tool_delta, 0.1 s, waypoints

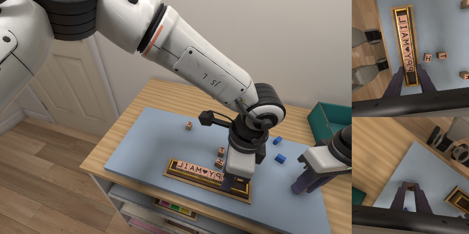R 339 461 193, 0 100 0, -99 0 -12, 23. L 137 447 212, 0 100 0, 32 0 95, 38. Base. Camera 512, 0 71 71, 100 0 0

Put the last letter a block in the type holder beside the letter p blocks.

R500502477500500501491 L503500484 B500500500
